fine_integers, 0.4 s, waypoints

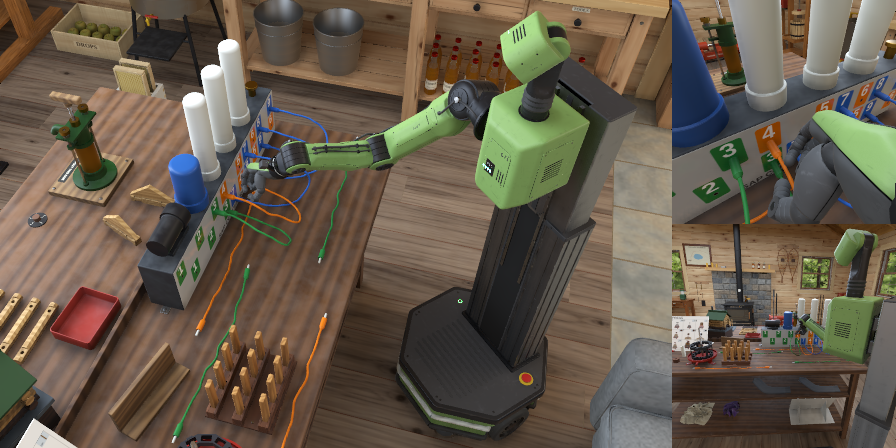R 592 -444 952, 54 9 -84, -3 -99 -13, 9, tips 18 30 106, 18 64 108, 6 43 74, -10 40 66. Base. Camera 1034 779 2345, -33 -55 -76, -86 51 0
59204,-44367,95226,-29075,1037,-8426,901,1756,2981,10599,1765,6437,10782,604,4327,7398,-996,4011,6638,0,0,0

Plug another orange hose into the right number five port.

53299,-38922,92898,-30006,-5379,-6816,1015,1753,2989,10598,1759,6394,10773,571,4396,7383,-998,4010,6649,-2,0,-1
